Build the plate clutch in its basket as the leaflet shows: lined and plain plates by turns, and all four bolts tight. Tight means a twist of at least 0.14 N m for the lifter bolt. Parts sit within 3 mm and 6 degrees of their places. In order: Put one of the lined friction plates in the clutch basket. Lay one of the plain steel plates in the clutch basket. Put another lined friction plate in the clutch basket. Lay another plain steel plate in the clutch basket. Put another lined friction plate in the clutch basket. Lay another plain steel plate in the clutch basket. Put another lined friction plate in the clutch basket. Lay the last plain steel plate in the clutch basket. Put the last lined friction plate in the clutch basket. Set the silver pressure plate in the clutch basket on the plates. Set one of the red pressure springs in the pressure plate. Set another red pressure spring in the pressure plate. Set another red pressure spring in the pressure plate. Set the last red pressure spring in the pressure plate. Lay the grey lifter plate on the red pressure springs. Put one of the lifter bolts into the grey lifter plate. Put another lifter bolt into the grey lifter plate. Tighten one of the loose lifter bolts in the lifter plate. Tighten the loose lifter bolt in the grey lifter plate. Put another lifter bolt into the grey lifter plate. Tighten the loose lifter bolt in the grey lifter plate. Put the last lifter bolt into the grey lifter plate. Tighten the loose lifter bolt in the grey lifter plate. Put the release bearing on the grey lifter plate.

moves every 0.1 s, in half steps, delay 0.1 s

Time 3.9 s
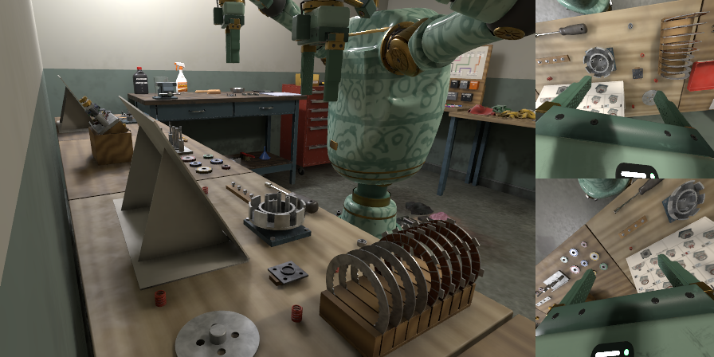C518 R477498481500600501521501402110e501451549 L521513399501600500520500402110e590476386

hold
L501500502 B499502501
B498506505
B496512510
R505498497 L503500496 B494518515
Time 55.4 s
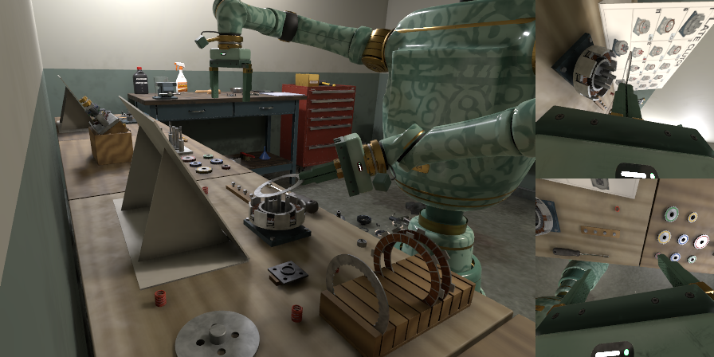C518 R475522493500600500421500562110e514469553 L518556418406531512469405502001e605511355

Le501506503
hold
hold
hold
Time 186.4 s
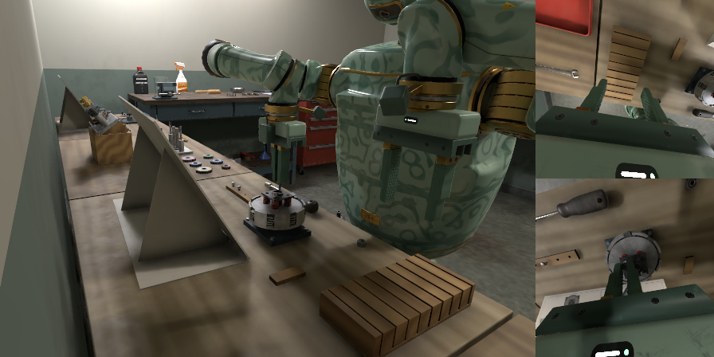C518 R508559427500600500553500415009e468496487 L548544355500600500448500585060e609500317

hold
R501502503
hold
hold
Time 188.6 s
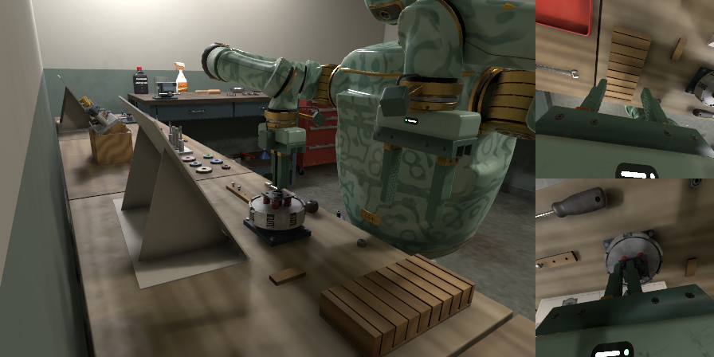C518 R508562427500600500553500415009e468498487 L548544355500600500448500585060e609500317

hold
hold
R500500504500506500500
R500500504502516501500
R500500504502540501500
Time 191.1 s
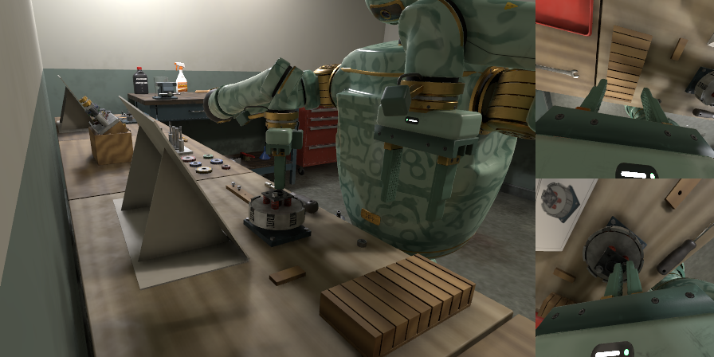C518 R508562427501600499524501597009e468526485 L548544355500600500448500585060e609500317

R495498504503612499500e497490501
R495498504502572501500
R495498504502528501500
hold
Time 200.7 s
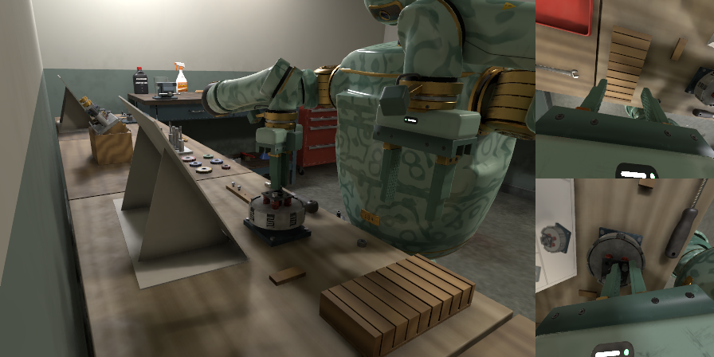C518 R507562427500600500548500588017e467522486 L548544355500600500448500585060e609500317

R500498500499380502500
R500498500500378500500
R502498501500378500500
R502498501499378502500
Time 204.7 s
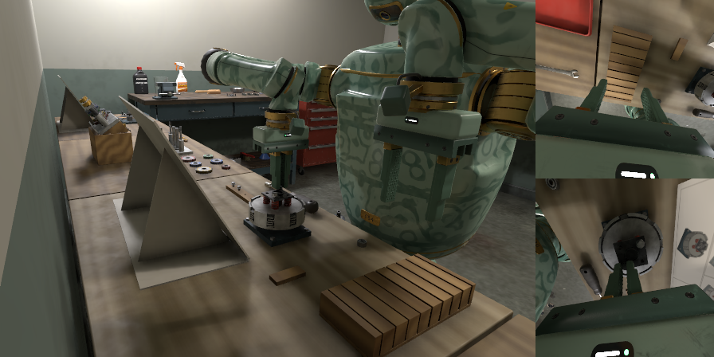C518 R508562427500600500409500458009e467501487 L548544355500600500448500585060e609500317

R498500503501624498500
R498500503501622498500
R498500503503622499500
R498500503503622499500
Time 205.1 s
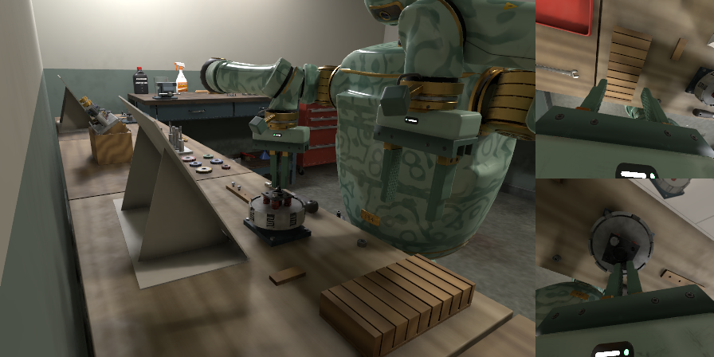C518 R508562427500600500410500544009e466507487 L548544355500600500448500585060e609500317

R498500503503624499500
R498500503501624498500
R498500503501622498500
R498500503501622498500
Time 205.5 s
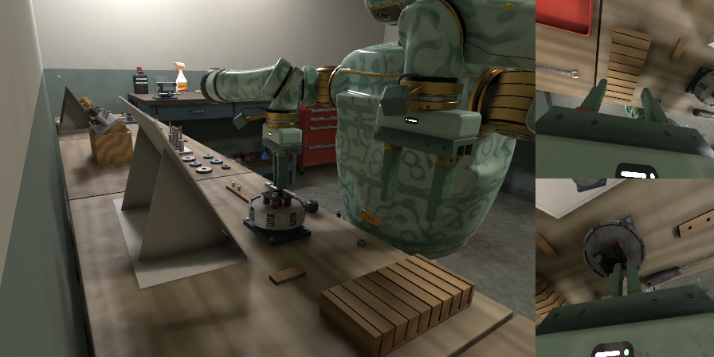C518 R508562427500600499478501598009e466513487 L548544355500600500448500585060e609500317

R498500503503622499500
R498500503503624499500
R498500503503616499500
R498500503501572498500
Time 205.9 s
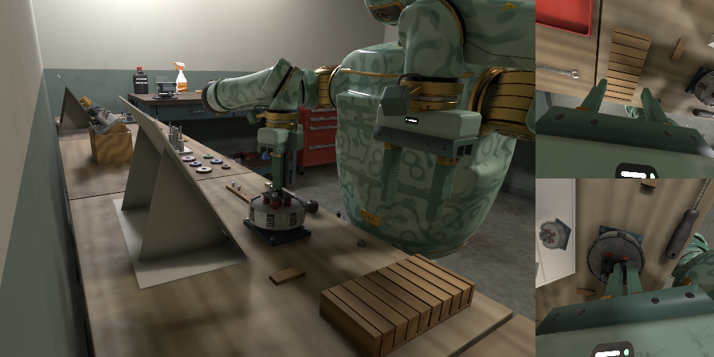C518 R508562427500600500561500579009e467521486 L548544355500600500448500585060e609500317

R498500503501528498500
hold
hold
R499500502500500500500
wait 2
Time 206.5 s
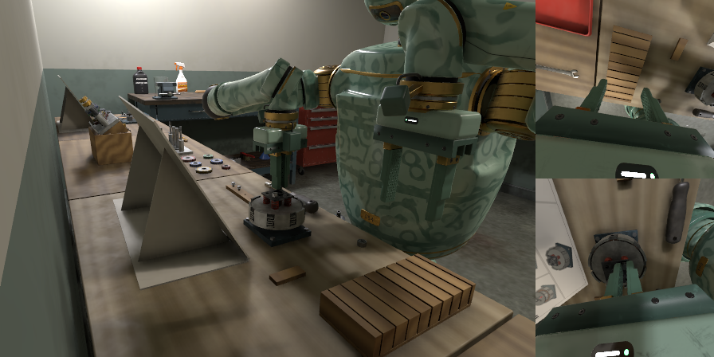C518 R508562427501600499578500563009e467524486 L548544355500600500448500585060e609500317

hold
R500500500500500500500
hold
hold
hold
R500500500500500500500
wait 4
R499500502500492500510
R498500503501482503508
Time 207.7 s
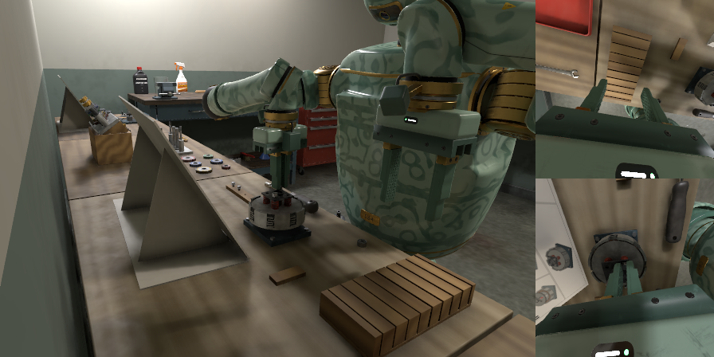C518 R508562427501600499578500563009e467524485 L548544355500600500448500586060e609500317

R498500503501456503500
R501500503499430502500
R500498500499404502500
R500498500499388502500
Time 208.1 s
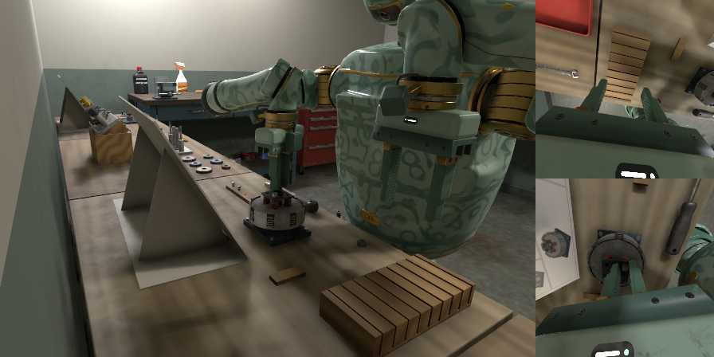C518 R507562427500600500556500583017e467521486 L548544355500600500448500585060e609500317

R500498500500380500500
R502498501500378500500
R502498501499378502500
R502498501499378502500
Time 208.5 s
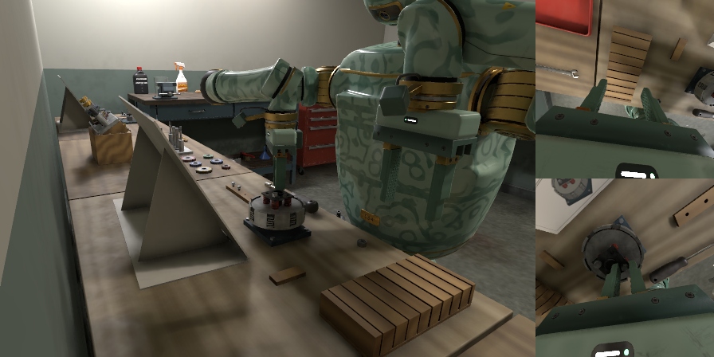C518 R507562427500600501475500597017e466513486 L548544355500600500448500585060e609500317

R502498501499378502500
R500498500497376501500
R500498500497378501500
R500498500499378502500
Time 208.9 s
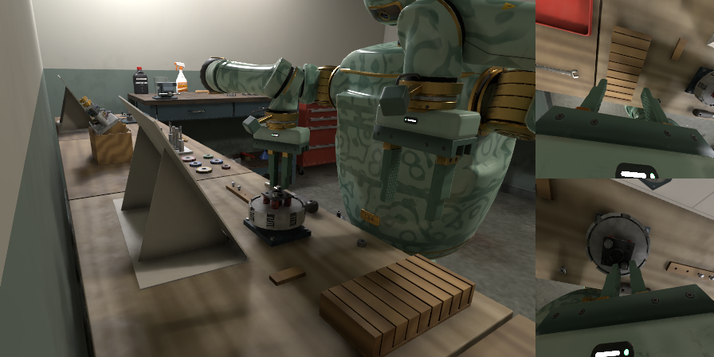C518 R507562427500600500409500542017e467506487 L548544355500600500448500585060e609500317

R502500501499378502500
R502500501500376500500
R500498500500378500500
R500498500499378502500
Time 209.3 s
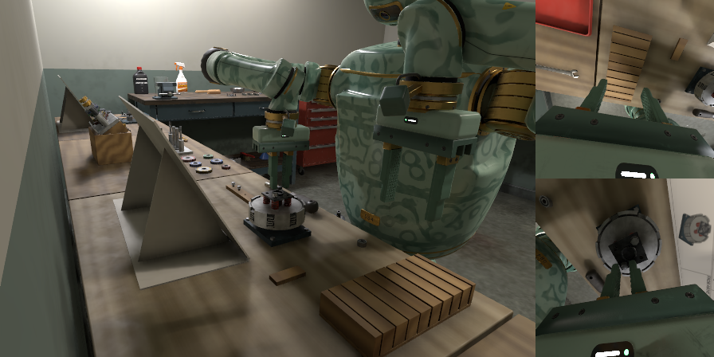C518 R507562427500600500410500456017e467500487 L548544355500600500448500585060e609500317

R500498500499378502500
R502498501499378502500
R500498500499378502500
R502500501499376502500
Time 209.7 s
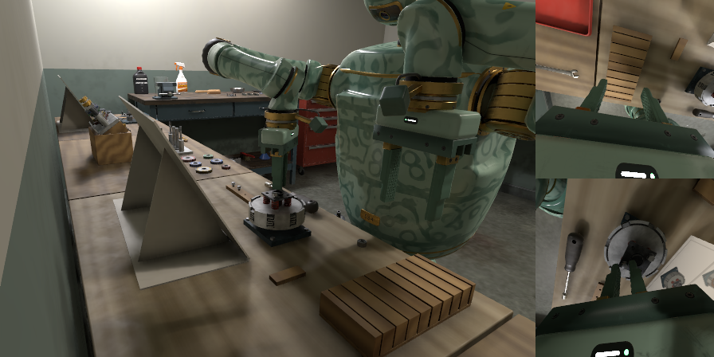C518 R507562427499600500477500403017e468494487 L548544355500600500448500585060e609500317

R502500501500378500500
R502498501500378500500
R500498500499378502500
R500498500499384502500
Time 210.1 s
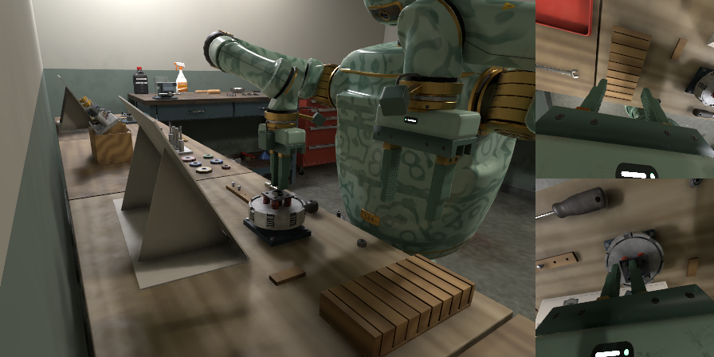C518 R507562427500600500562500421017e469490486 L548544355500600500448500585060e609500317

R500500500499426502500
R502500501500472500500
hold
hold
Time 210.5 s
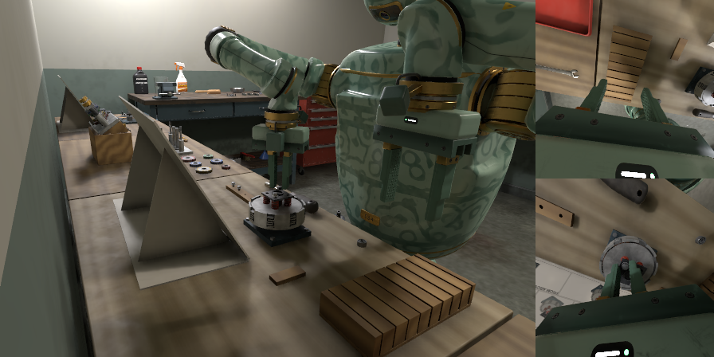C518 R507562427500600500594500466017e470488486 L548544355500600500448500585060e609500317

R500498500
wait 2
R499502502
R501506503
R502506501
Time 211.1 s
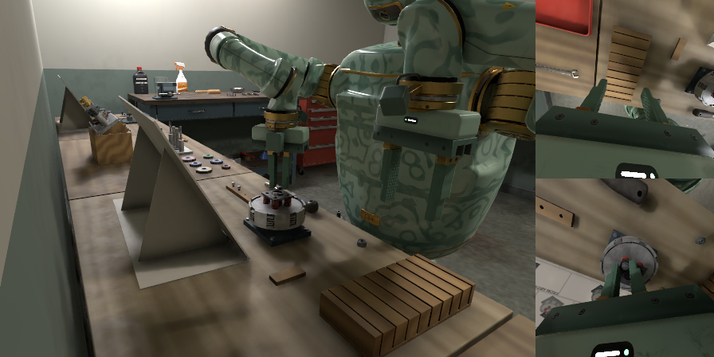C518 R507562427500600500594500465017e470488486 L548544355500600500448500585060e609500317

R502506501
hold
hold
hold
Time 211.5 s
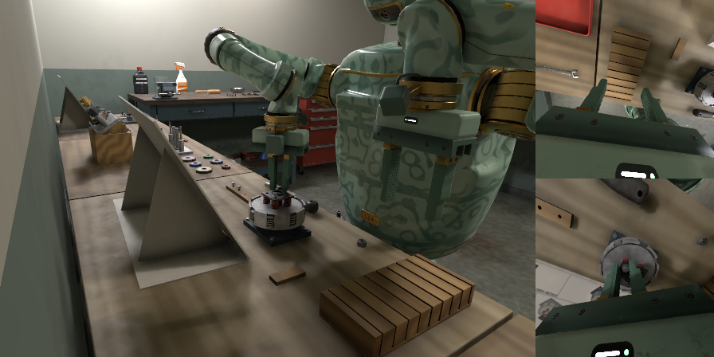C518 R507563427500600500594500465017e470489486 L548544355500600500448500585060e609500317

R500500500
R500502500
R500504500
R502506501
R502498501
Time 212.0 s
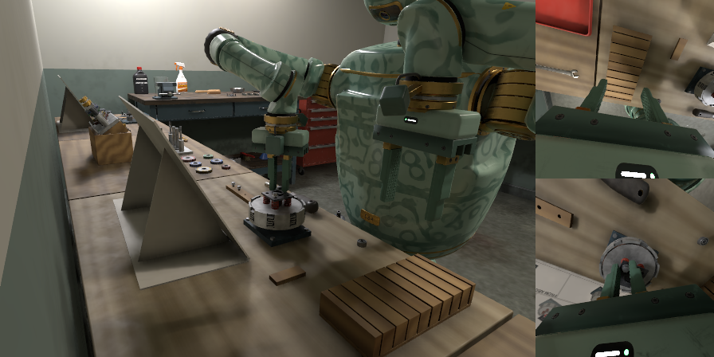C518 R507564427500600500594500465017e470489486 L548544355500600500448500585060e609500317

hold
R500500500
hold
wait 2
R500494500
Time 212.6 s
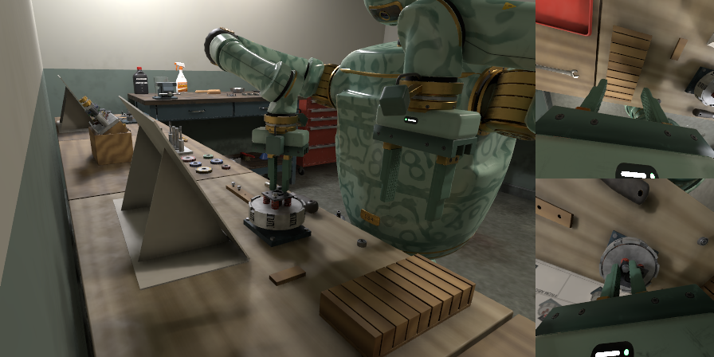C518 R507564427500600500594500465017e470489486 L548544355500600500448500585060e609500317

R500488500
R502490501
hold
R502498501
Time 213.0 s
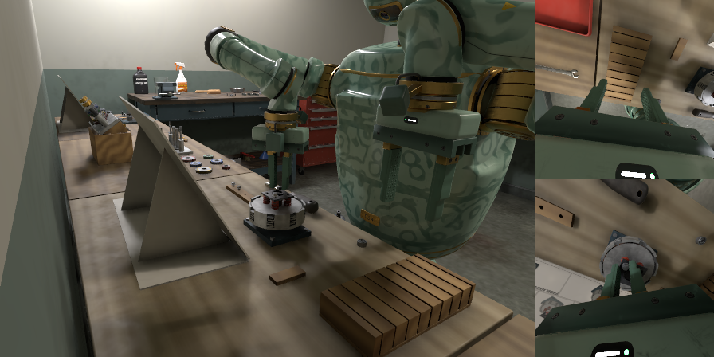C518 R507562427500600500594500465017e470488486 L548544355500600500448500585060e609500317

hold
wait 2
R500500500500506500483
R500500500500516500500
R500500500500540500500
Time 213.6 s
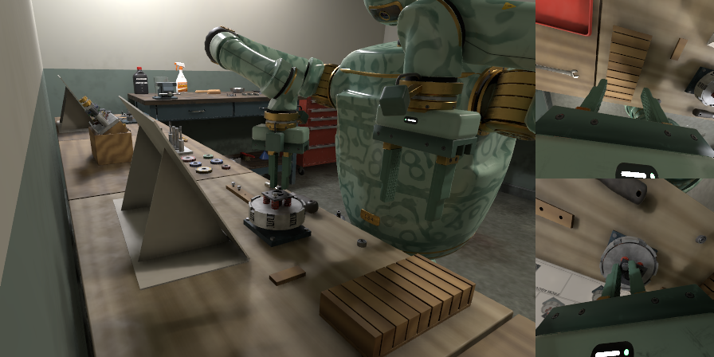C518 R508562427500600500593499462009e470488486 L548544355500600500448500585060e609500317

R499500502500568500500
R499500502500596500500
R499500502501614498500
R499500502501622498500
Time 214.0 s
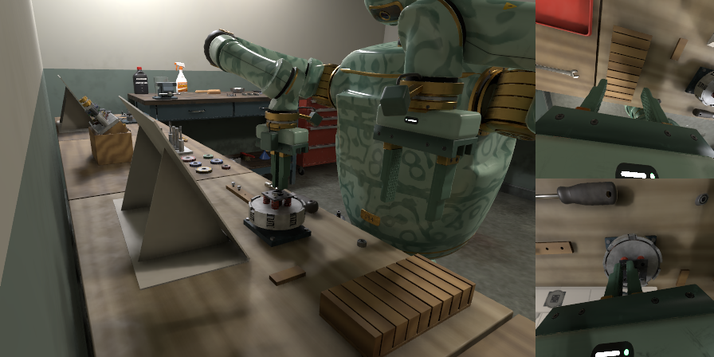C518 R508562427500600499560500420009e470490486 L548544355500600500448500585060e609500317

R499500502501622498500
R496500502501624498500
R498500503501626498500
R498500503503624499500
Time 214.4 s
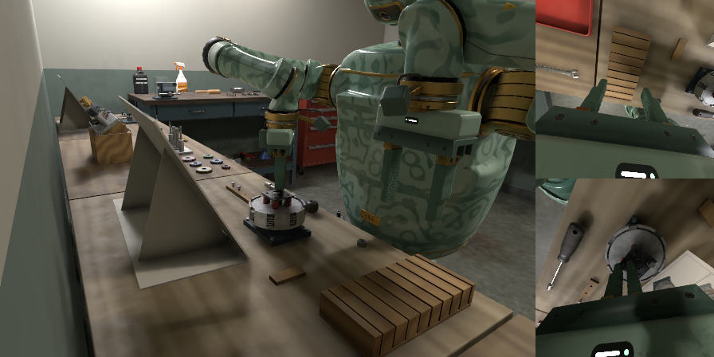C518 R508562427500600500476500403009e468494487 L548544355500600500448500585060e609500317

R498500503503624499500
R498500503501624498500
R498500503501624498500
R498500503501624498500
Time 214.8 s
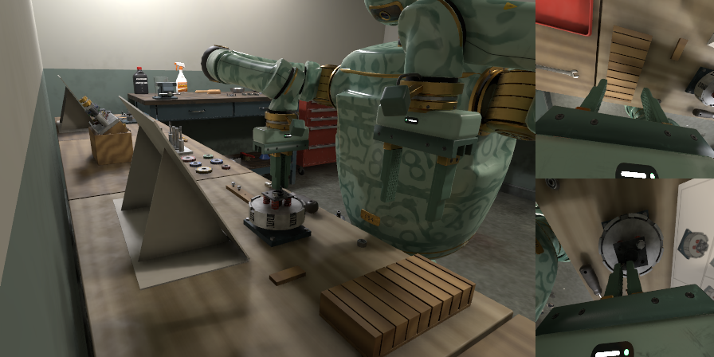C518 R508562427500600500410500457009e467499487 L548544355500600500448500585060e609500317

R498500503503624499500
R498500503503624499500
R498500503503624499500
R498500503501624498500
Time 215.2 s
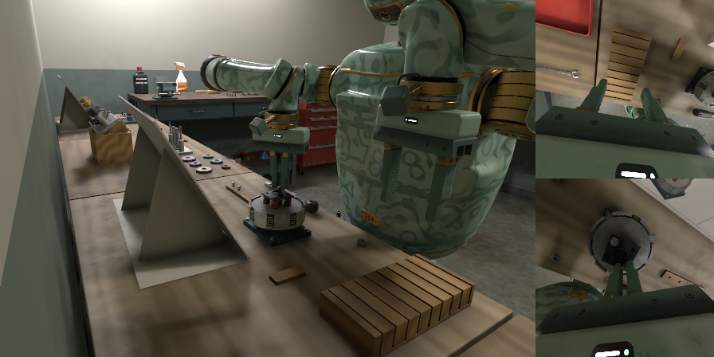C518 R508562427500600500410500543009e467505487 L548544355500600500448500585060e609500317

R498500503501624498500
R498500503501624498500
R498500503503626499500
R498500503503626499500
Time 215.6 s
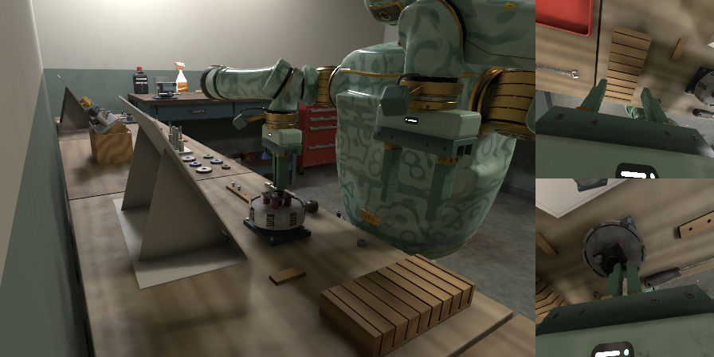C518 R508562427500600499477501597009e466512487 L548544355500600500448500585060e609500317

R498500503501624498500
R498500503501622498500
R498500503501616498500
R498500503503574499500
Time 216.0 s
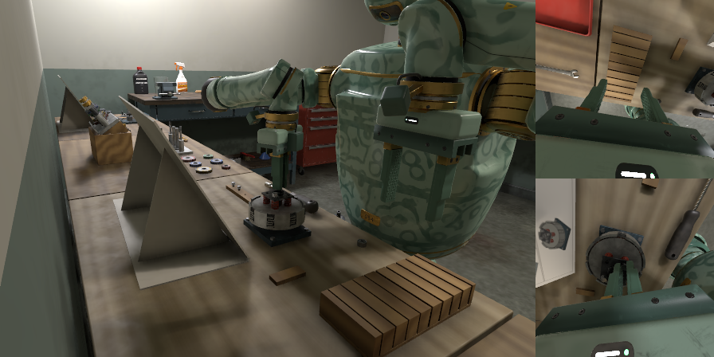C518 R508562427500600499560500580009e467519486 L548544355500600500448500585060e609500317

R498500503503530499500
hold
R498500503500502500500
hold
hold
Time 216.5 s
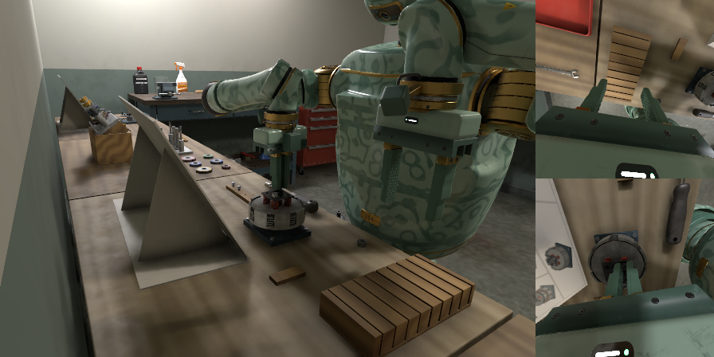C518 R508562427501600500577500564009e467522486 L548544355500600500448500585060e609500317

R499500502500500500500
hold
hold
hold
R500500500
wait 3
R499500502500500500510
R499500502500494500508
R498500503502484501500
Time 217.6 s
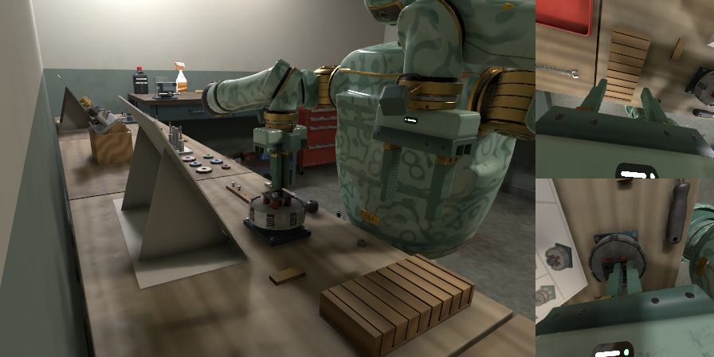C518 R508562427501600500577500564017e467522486 L548544355500600500448500586060e609500317

R499498502501458503500
R502498501499432502500
R502498501497406501500
R500500500499388502500
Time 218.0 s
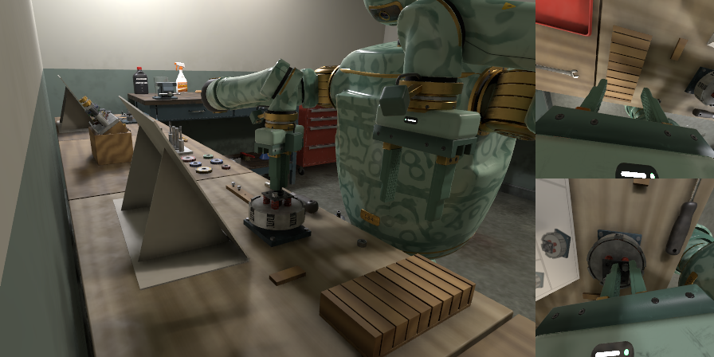C518 R507562427500600500556500583017e467519486 L548544355500600500448500585060e609500317

R500500500499378502500
R502498501499376502500
R502498501499376502500
R500498500499378502500
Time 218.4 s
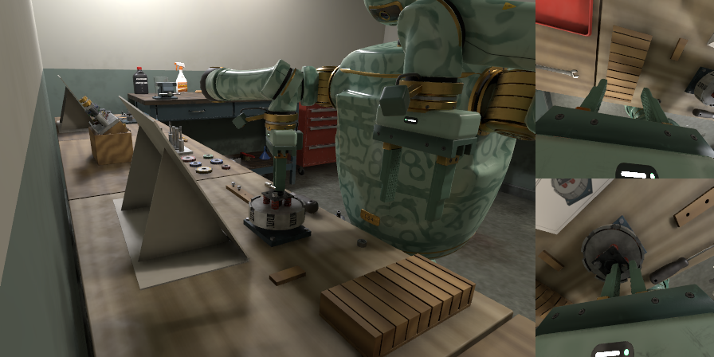C518 R507563427500600500475500597017e466511487 L548544355500600500448500585060e609500317

R500498500500378500500
R500498500500378500500
R502498501497378501500
R502498501497378501500
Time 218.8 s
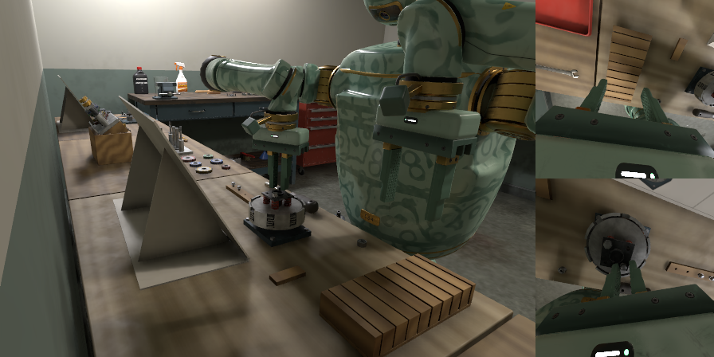C518 R507562427500600501409500542017e467504487 L548544355500600500448500585060e609500317

R502498501499378502500
R500498500499378502500
R500500500499378502500
R500500500499378502500
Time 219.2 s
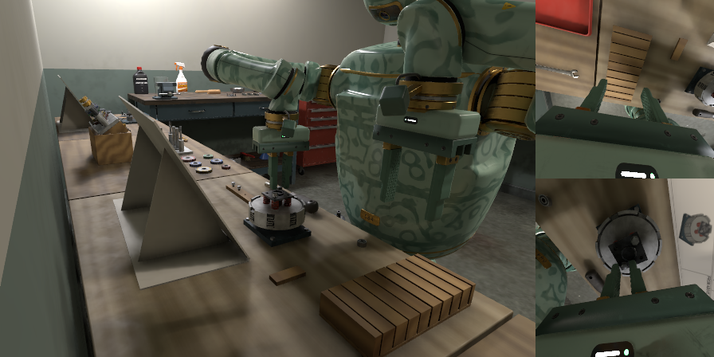C518 R507562427500600500410500456017e467499487 L548544355500600500448500585060e609500317

R500498500499376502500
R502498501500378500500
R502498501500378500500
R500498500499378502500
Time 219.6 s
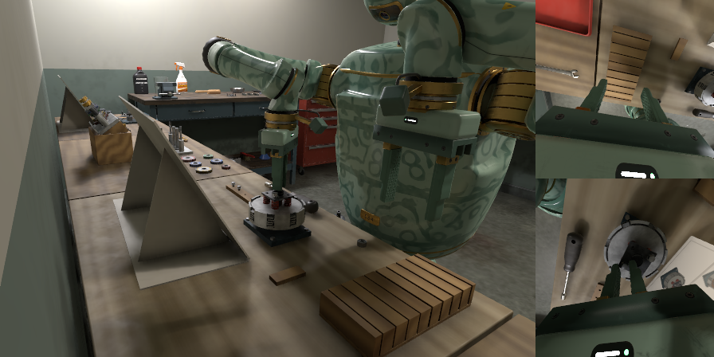C518 R507562427500600500478500402017e469494487 L548544355500600500448500585060e609500317

R500500500499378502500
R502500501499378502500
R502498501499376502500
R502498501499384502500
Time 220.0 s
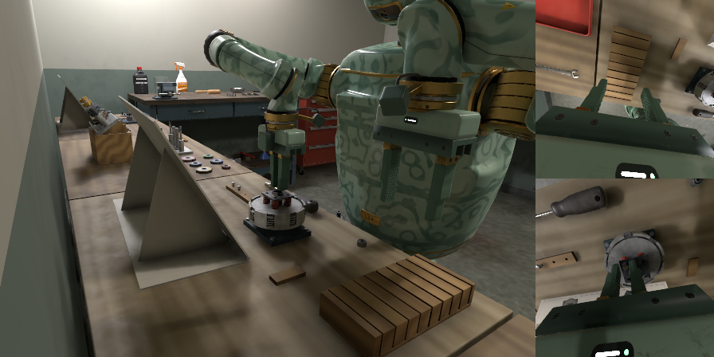C518 R507562427500600500562500421017e470490486 L548544355500600500448500585060e609500317

R500500500500426500500
R500500500500472500500
hold
hold
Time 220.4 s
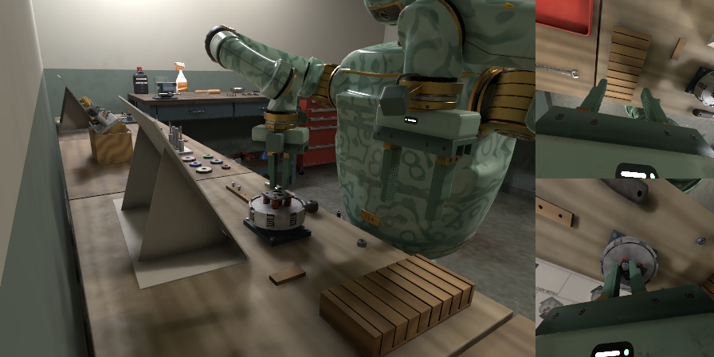C518 R507562427500600500594499466017e470488486 L548544355500600500448500585060e609500317

R502498501500506500483
R502498501500516500500
R500498500500542500500
R499500502500570500500
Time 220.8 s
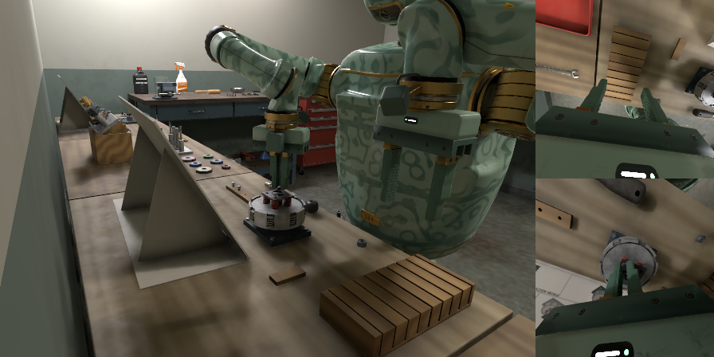C518 R508562427500600500592500461009e470488486 L548544355500600500448500585060e609500317

R499500502501596498500
R499500502501614498500
R499500502501622498500
R499500502501622498500
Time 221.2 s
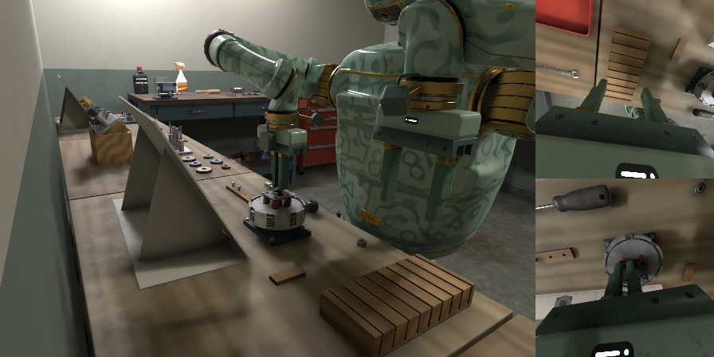C518 R508562427500600500551500414009e469490486 L548544355500600500448500585060e609500317

R499500502501624498500
R498500503501624498500
R498500503501624498500
R498500503503626499500
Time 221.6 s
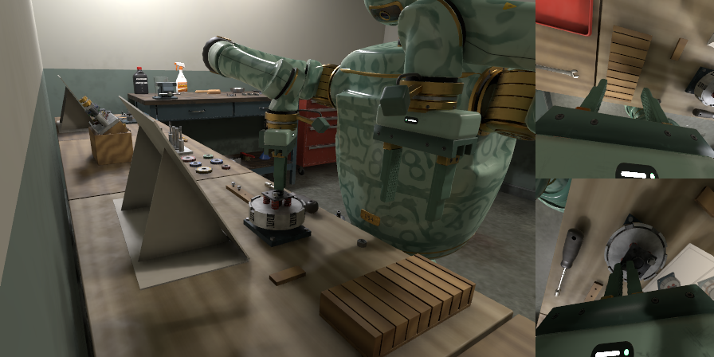C518 R508562427500600499466499406009e468495487 L548544355500600500448500585060e609500317

R498500503503626499500
R498500503501624498500
R498500503501622498500
R498500503501624498500
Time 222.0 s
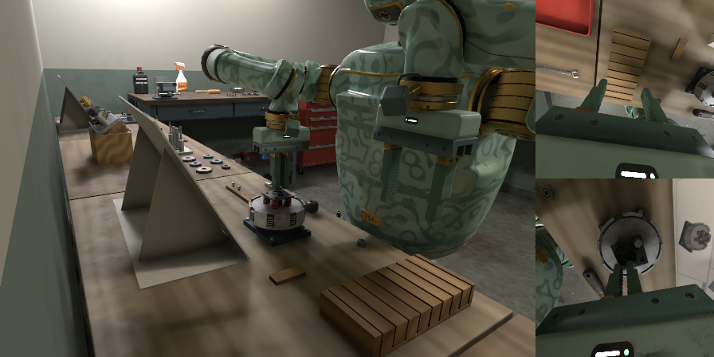C518 R508562427500600500405500468009e467500487 L548544355500600500448500585060e609500317

R498500503503626499500
R498500503503626499500
R498500503501624498500
R498500503501622498500
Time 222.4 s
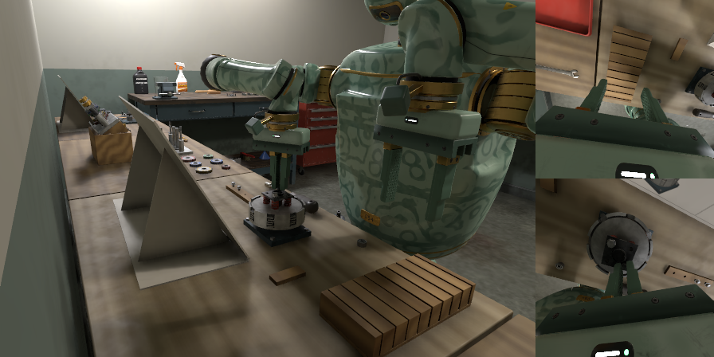C518 R508562427500600500416500554009e467506487 L548544355500600500448500585060e609500317

R498500503501624498500
R498500503501626498500
R498500503503624499500
R498500503503624499500
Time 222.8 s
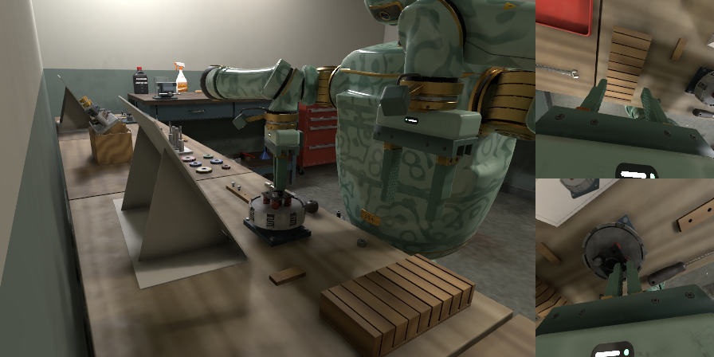C518 R508562427500600499488501599009e466512487 L548544355500600500448500585060e609500317

R498500503501624498500
R498500503501616498500
R498500503501574498500
R498500503501530498500
